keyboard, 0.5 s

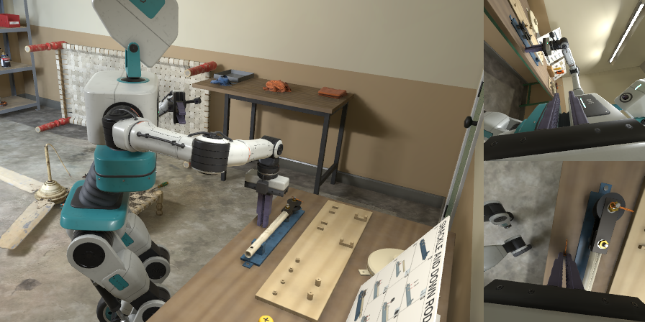R 111 689 1162, 0 100 0, 90 0 -43, 7. L -194 462 1507, 22 0 -97, -1 -100 0, 24. Base. Camera 701, 2 38 92, 100 -6 0

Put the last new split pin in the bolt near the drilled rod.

R> d1 r32 w10 e11 x7
